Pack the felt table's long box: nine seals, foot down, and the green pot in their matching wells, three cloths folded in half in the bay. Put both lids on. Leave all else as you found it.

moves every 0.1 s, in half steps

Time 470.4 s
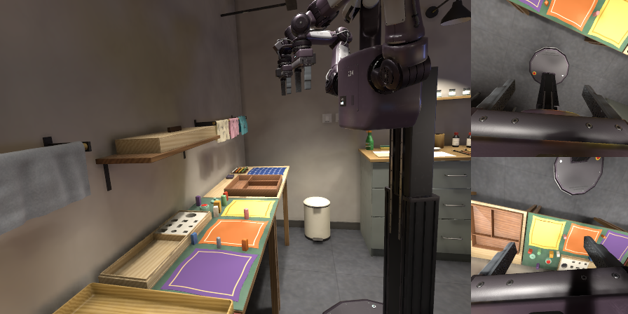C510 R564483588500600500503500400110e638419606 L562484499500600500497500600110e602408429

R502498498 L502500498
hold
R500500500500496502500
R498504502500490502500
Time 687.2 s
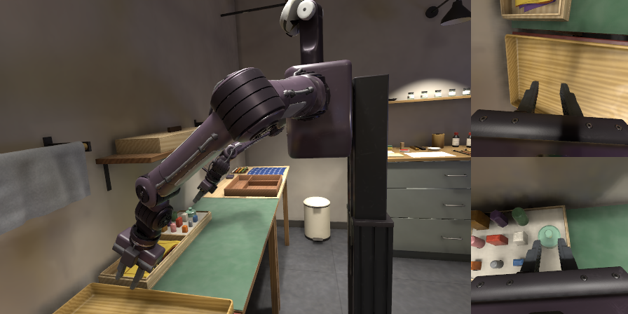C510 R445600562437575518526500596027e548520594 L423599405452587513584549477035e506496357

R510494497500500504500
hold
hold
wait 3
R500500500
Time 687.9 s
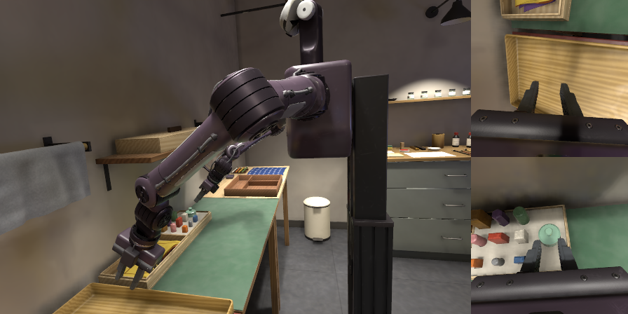C510 R446600561435574517526500596027e549519595 L423599405452587513584549477035e506496357

hold
hold
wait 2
L498498502 B498500500
L492498503 B495500500
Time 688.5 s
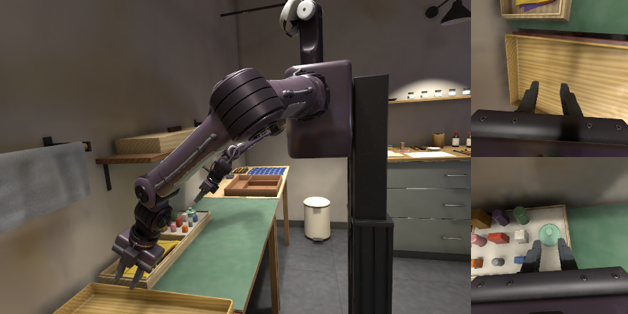C510 R446600561436574517526500596027e549519595 L422600406452587513584549477035e506496357

L489498505 B493500500
L487496505 B491500500
L481498506 B489500500
L477498508 B487500500
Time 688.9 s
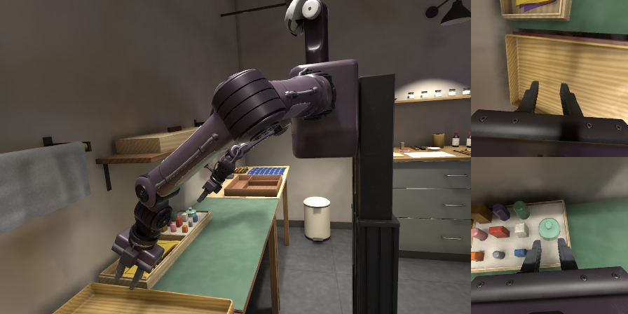C510 R450600560435574517526500596027e553519594 L422600405452587513584549477035e506497358

L475498507 B486500500
R502498500 L475496509 B485500500
L473496509 B485500500
L473498509 B485500500
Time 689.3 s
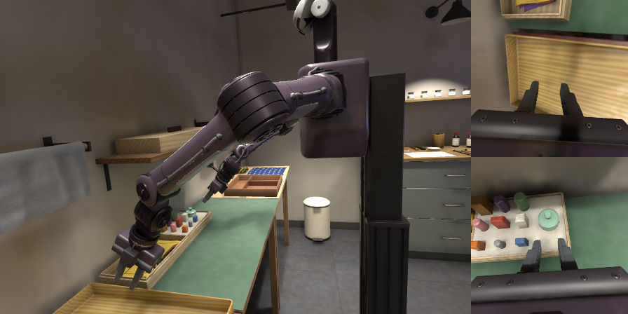C510 R457600558435574517526500596027e559519592 L422599405452587513584549477035e508498360

L473498509 B485500500
L473498507 B485500500
L477498508 B487500500
L481498508 B488500500
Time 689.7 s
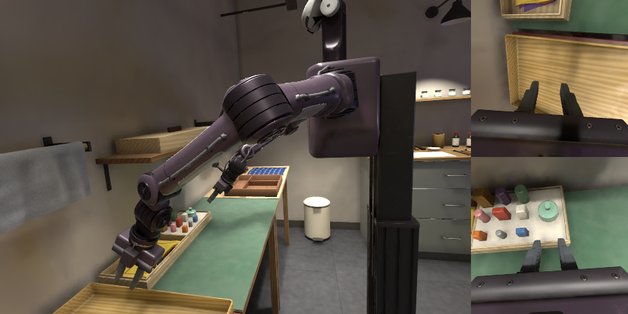C510 R462600556435574517526500596027e565519590 L423599406452587513584549477035e510498362

L483498506 B490500500
L485498504 B492500500
L490498503 B494500500
L496498504 B496500500
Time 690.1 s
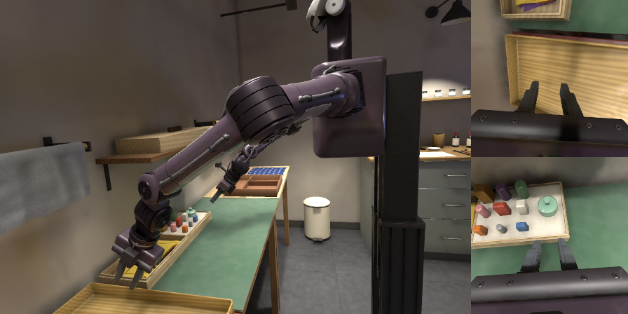C510 R466600555435574517526500596027e569519589 L423600406453587513584549477035e511499363

L500498502
hold
L502498500
hold
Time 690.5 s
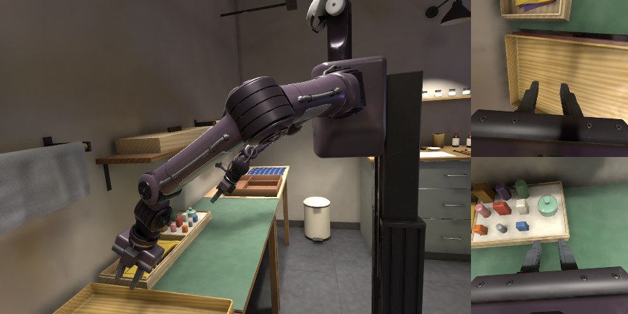C510 R466600555435574517526500596027e569519589 L422600406453587513584549477035e511499363

hold
R504486498500500500540
R504472496500500500540
R503452494500500500540
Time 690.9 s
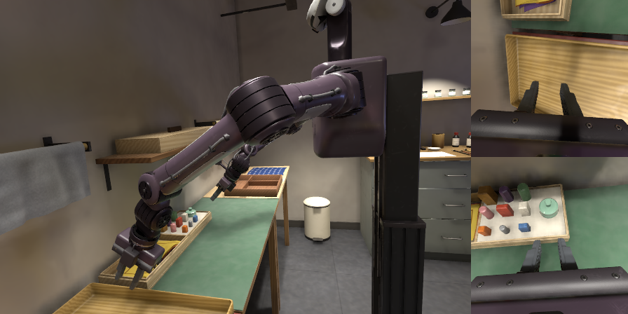C510 R466596555435574517526500596027e570519590 L423599406452587513584549477035e511499363

R505438490500500500540
R505420488500500500540
R506408485500500500540
R506402485500500500540
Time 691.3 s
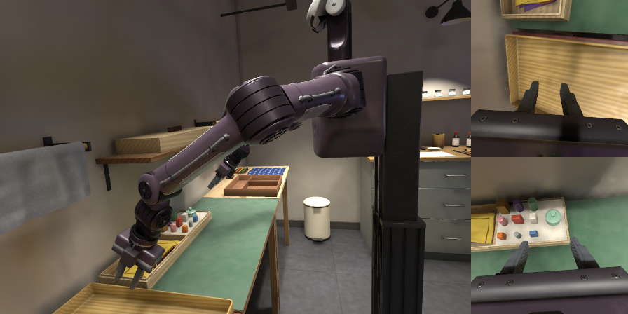C510 R467578552435574517526501597067e570514591 L423599406452587513584549477035e511499363

R506402485500500500540
R506400485500502500540
R506400485500502500535
R506400485e461464490
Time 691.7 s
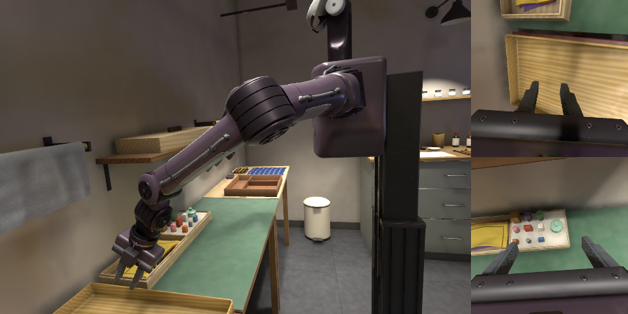C510 R468556548435574517526501596109e566509591 L423599406452587513584549477035e511499363

R506402485500500498500e459448492
R504400482e460430494
R504400482e465416490
R503400486e475412487
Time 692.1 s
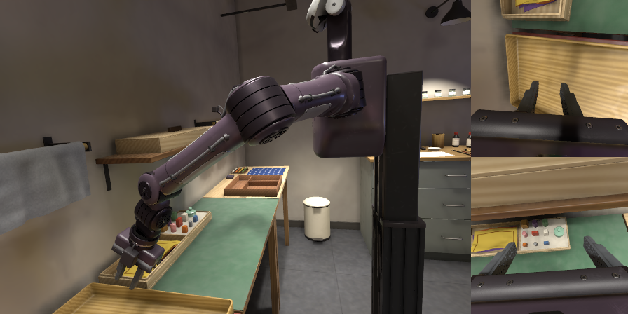C510 R468535545435574517526500597110e559495590 L423600406452587513584549477035e511499363

R501400488500500500500e485406486
R495398489500500502500e494400483
R489400491502500504500e496410479
R474408497502500504500e497420474
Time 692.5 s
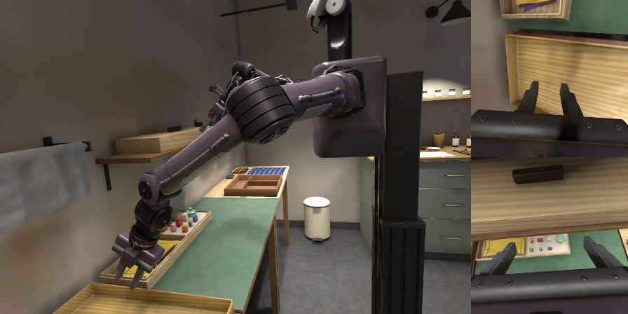C510 R466513542433572518526500597110e557474587 L423599406452587513584549477035e511499363

R455420503502500504500e495426469
R430448511501500506500e489438467
R416476519501500508500e482454464
R419492524501500508500e475480471
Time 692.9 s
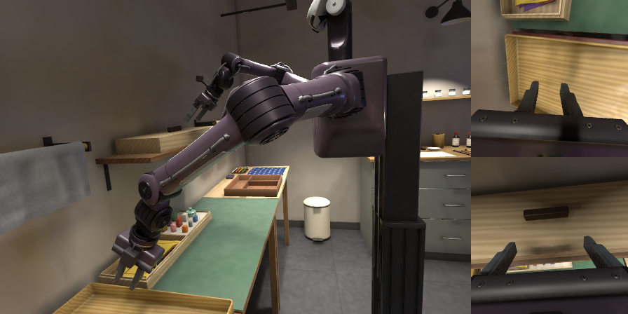C510 R450504545431570519527500596110e556460579 L423600405452587513584549477035e511499363

R433498521501500508500e472500479
R454502515501500506500
R473500509
R489500505
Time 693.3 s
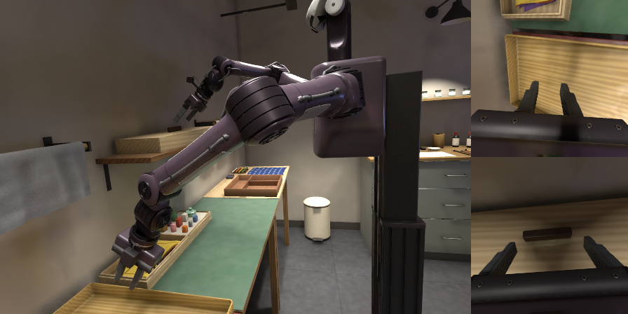C510 R440503548429567519527500596110e551460576 L423600406452587513584549477035e511499363

R500500502
hold
hold
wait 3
R506500503
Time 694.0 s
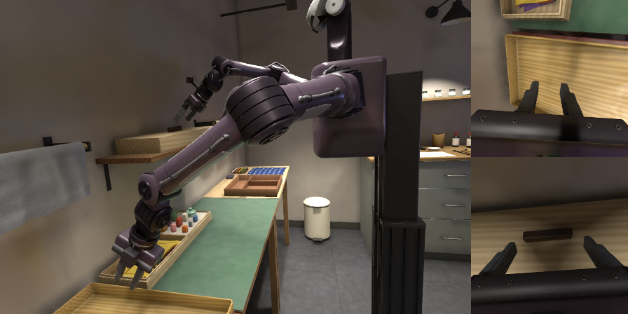C510 R440504548428567519527500596110e551460576 L423599405452587513584549477035e511499363

hold
hold
hold
R496502502
R488506503
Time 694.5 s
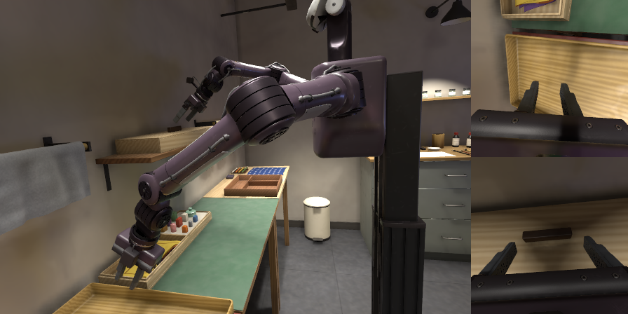C510 R439504548428567519527501596110e551460576 L423599405452587513584549477035e511499363

R479512506
R473516507
R473520507
R477522508
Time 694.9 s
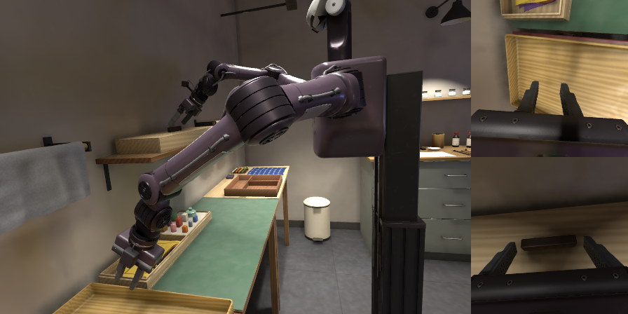C510 R433508549429567519527500596110e547462574 L423600405452587513584549477035e511499363

R485520506
R493516505
R498512502
R500510502
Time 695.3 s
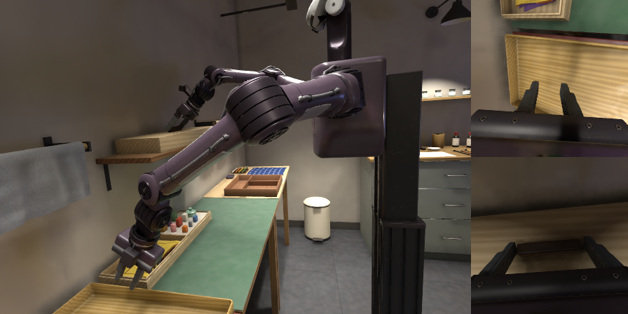C510 R430512550428567519527500596110e545464573 L423599405452587513584549477035e512499363

hold
hold
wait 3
R504500498500498500460
R502500498502498500460
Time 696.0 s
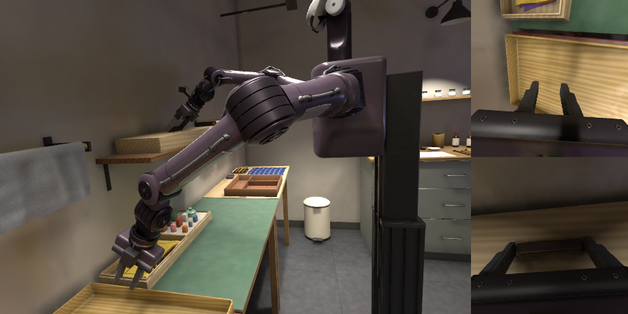C510 R430513549428567519526500597110e545465573 L423599405452587513584549477035e511499363

R502500500502500500460
R502498500500500502460
R504498500500500502490
R504498500500500500490
R502498500500500500490
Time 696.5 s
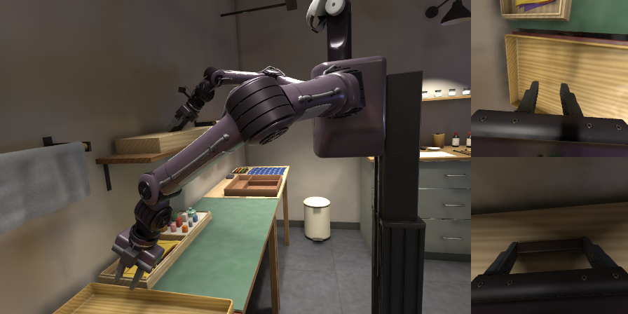C510 R430513549428567519526500597100e545465573 L423599406452587513584549477035e511499363

hold
R504498502
R504498502
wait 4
R506494501
R508488501
R510480499
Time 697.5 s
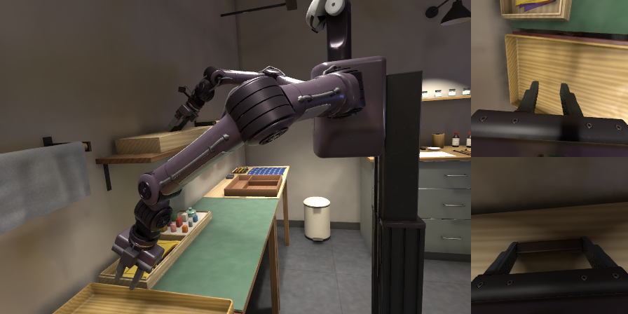C510 R430512549428567519526500597100e545464573 L422600406452587513584549477035e512499363

R512476499
R512476499
R510482499
R506490501
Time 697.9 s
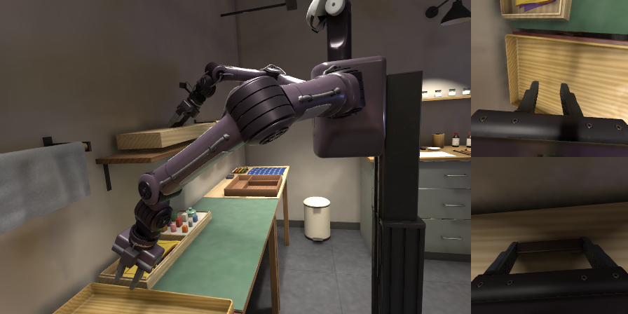C510 R432508549428567519526500597100e546463573 L423599405452587513584549477035e512499363

hold
hold
hold
R513496495
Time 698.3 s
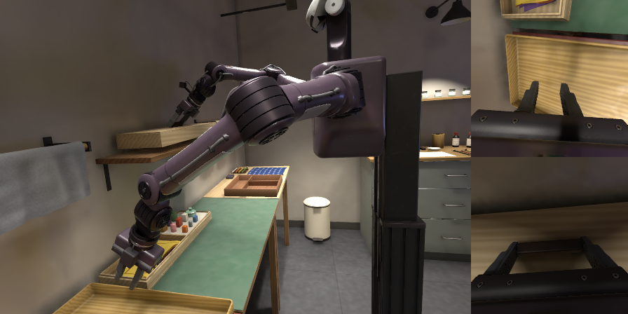C510 R431508549428567519526500597100e546463573 L422600406452587513584549477035e511499363

R519496490
R528496483
R537496476
R546496467
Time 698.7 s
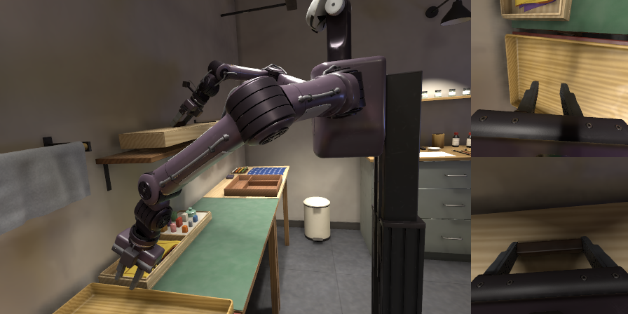C510 R437508545428567520526500597100e548462574 L423600405452587513584549477035e512499363

R553496459e508488501
R559496456e508486499
R561496454e506488497
R561496454e507482493
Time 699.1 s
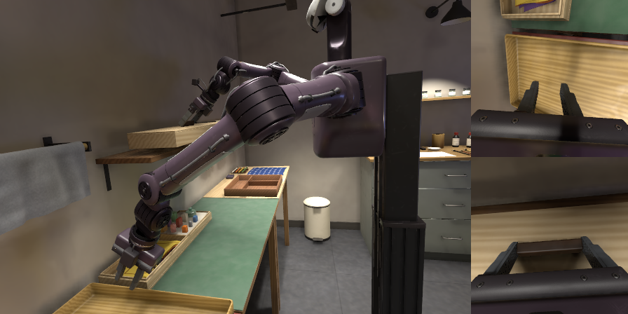C510 R448507535428567520526500597100e550459574 L423600405452587513584549477035e512499363

R561496454e510466485
R563496452e514452477
R563496452e517446470
R563496452e520446466
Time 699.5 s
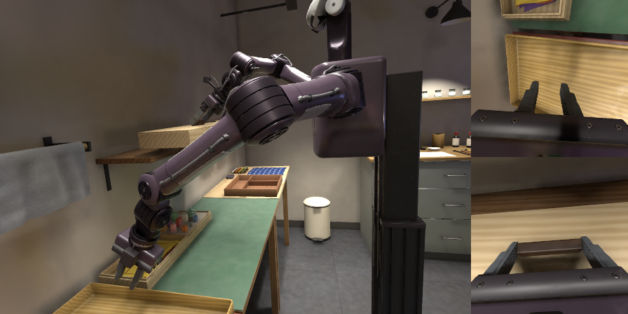C510 R461507524428567519526500597100e554449570 L423600406452587513584549477035e511499363

R561498452e518448462
R559504454e512456461
R557514456e508462459
R544536464e492478463
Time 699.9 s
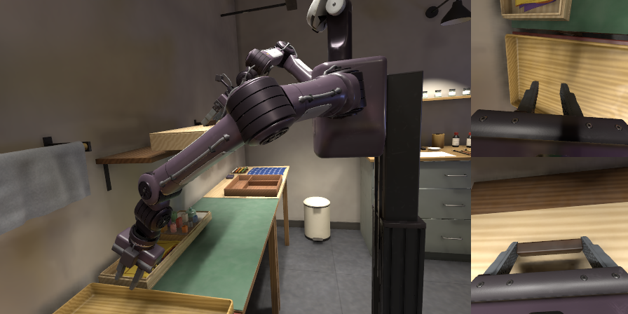C510 R474509514428567520526500597100e558439561 L423599405452587513584549477035e511499363

R527556473e473498469
R512568483e460514476
R503572490e456524479
R503572492e454526479
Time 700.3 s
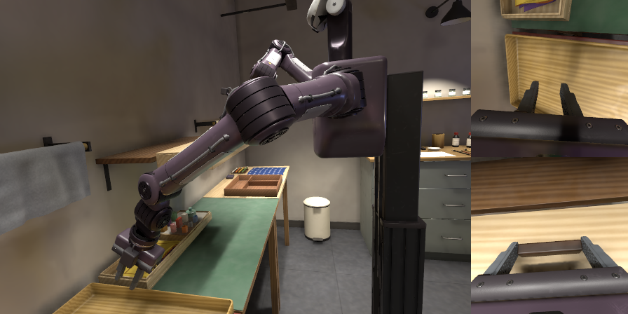C510 R477523509428567520526500597100e550441556 L422600406452587513584549477035e511499363

R503572492e454528477
R503572492e454532475
R501574492
R499572492e452550483
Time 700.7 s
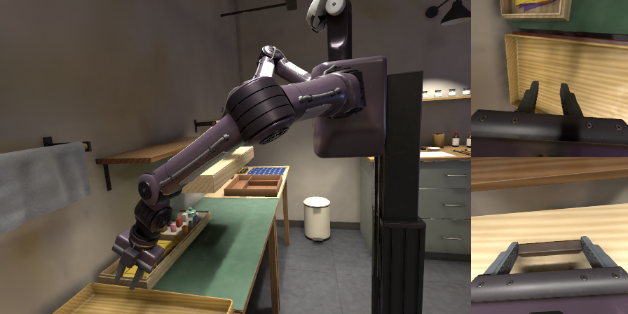C510 R476540507428567519526500597100e541447550 L423599405452587513584549477035e511499363

R497572494e455554485
R493572493e460550480
R491570493e463548474
R489568491e466546476
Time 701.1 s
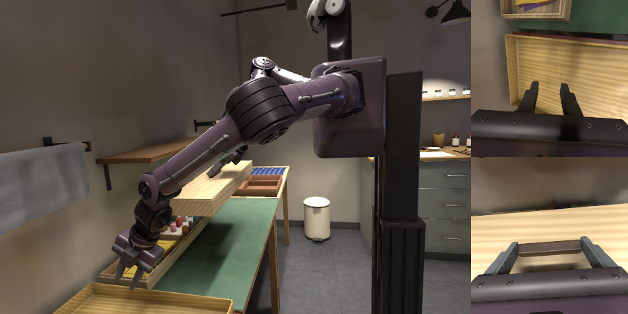C510 R474556505428567520526500597100e531458546 L422599406452587513584549477035e511499363

R487570491e468550477
R483570492e472552477
R483568492e474554475
R483564492e479554486
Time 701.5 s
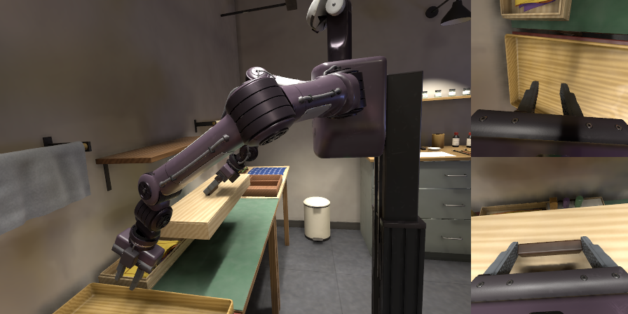C510 R469572503428567520526499597100e525470540 L423600405452587513584549477035e511499363

R485560492e484564502
R488552495e488570515
R492540497e493558513
R494528497e497536506
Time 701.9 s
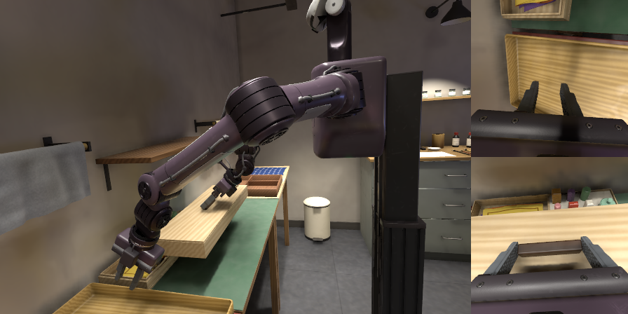C510 R466584502428567520526499597100e522483541 L423600406452587513584549477035e511499363

R498518498
R502508498
R502500500
hold
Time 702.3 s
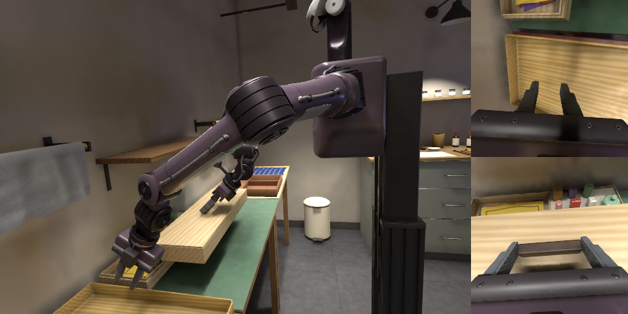C510 R465587501428567519526500597100e522486541 L423600405452587513584549477035e511499363

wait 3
R504496500
hold
hold
R494496501
R484498502e501512508
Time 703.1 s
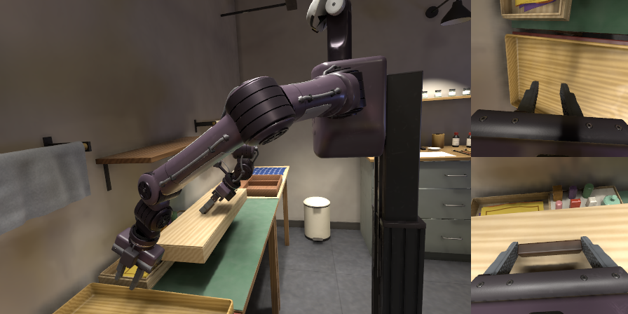C510 R464587501428567519526500597100e522486541 L423599405452587513584549477035e511499363

R469500505e502520514
R459502506
R447500504498500502500
R439502504e498524502
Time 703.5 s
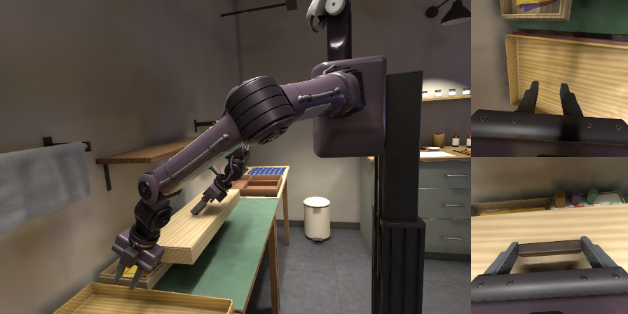C510 R455588502428567519526500597100e522488543 L422599406452587513584549477035e511499363

R435502507500500502500e498528498
R434502511
R432498511
R432496511e497530488
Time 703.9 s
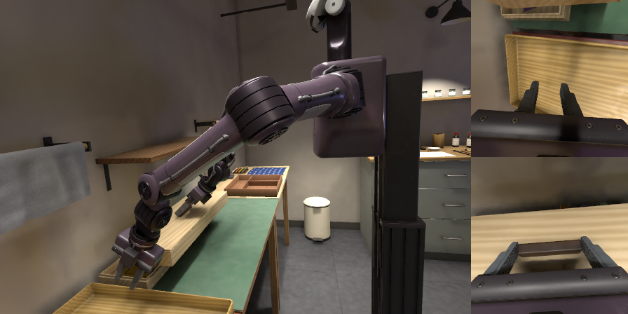C510 R439589504428567519526500597100e522493541 L422600406452587513584549477035e511499363

R434498515e499538486
R438498518e496526477
R446494512
R457494509
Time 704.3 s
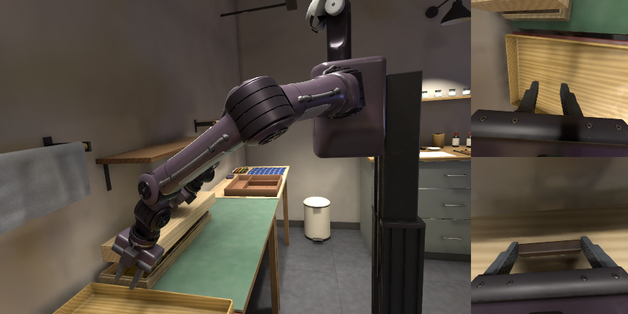C510 R425589507428567519526500597100e521498537 L422599406452587513584549477035e512499363

R469496507
R481498508
R494504503e503526494
R500508502
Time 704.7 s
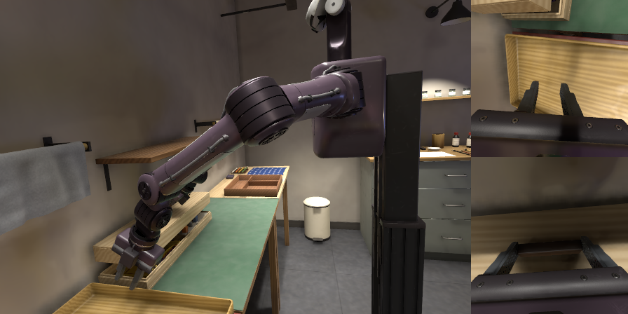C510 R419590508428566519526500597100e521502534 L423600405452587513584549477035e512499363

R504518502
R504522500500500502500
R506526501
R504524500
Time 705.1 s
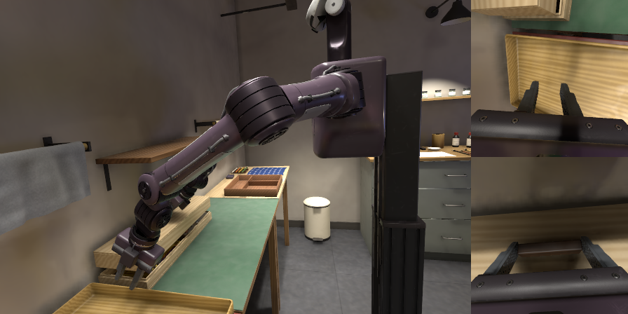C510 R419596508427566519526500597100e522506533 L423599405452587513584549477035e512499363

R504518500e505532488
R504512500e507528495
hold
hold
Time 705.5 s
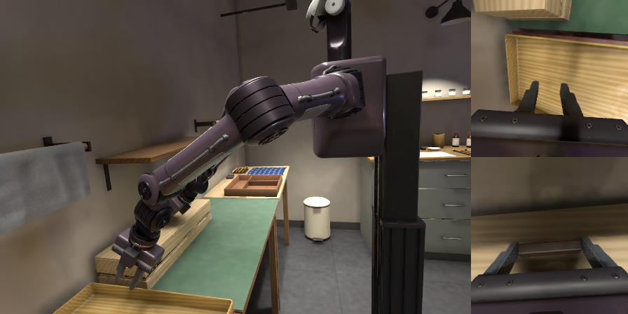C510 R419599508427566519526500597100e523511532 L423600405452587513584549477035e512499363

hold
hold
hold
R506500503
R506502503
